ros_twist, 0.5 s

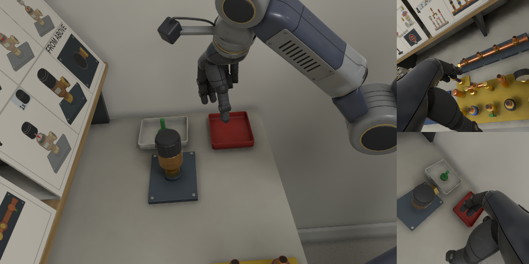R 394 -464 225, 3 19 -98, -4 -98 -19, 73, tips 15 3 124, 24 91 126, 6 91 125, -10 40 66, -21 39 60. L 425 -52 263, 0 0 -100, -100 0 0, 96, tips 15 12 123, 21 -106 124, 4 -106 125, -13 -107 122, -28 -104 102. Base. Camera 582 4 591, -23 -73 -65, -94 35 -6

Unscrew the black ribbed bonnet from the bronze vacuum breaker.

right_twist: {linear: {x: 0.059, y: -0.044, z: -0.017}, angular: {x: 0.11, y: -0.02, z: -1.07}}
right_gripper: {position: 0.072}
right_thumb: {thumb_x: 0.000, thumb_y: 0.000, thumb_z: 0.000}
right_index: {index_x: 0.000, index_y: 0.000, index_z: 0.000}
right_middle: {middle_x: 0.000, middle_y: 0.000, middle_z: 0.000}
right_ring: {ring_x: 0.000, ring_y: 0.000, ring_z: 0.000}
right_little: {little_x: 0.000, little_y: 0.000, little_z: 0.000}
left_twist: {linear: {x: 0.000, y: 0.000, z: 0.000}, angular: {x: 0.00, y: 0.00, z: 0.00}}
left_gripper: {position: 0.096}
left_thumb: {thumb_x: 0.000, thumb_y: 0.000, thumb_z: 0.000}
left_index: {index_x: 0.000, index_y: 0.000, index_z: 0.000}
left_middle: {middle_x: 0.000, middle_y: 0.000, middle_z: 0.000}
left_ring: {ring_x: 0.000, ring_y: 0.000, ring_z: 0.000}
left_little: {little_x: 0.000, little_y: 0.000, little_z: 0.000}
cmd_vel: {linear: {x: 0.000, y: 0.000}, angular: {z: 0.000}}
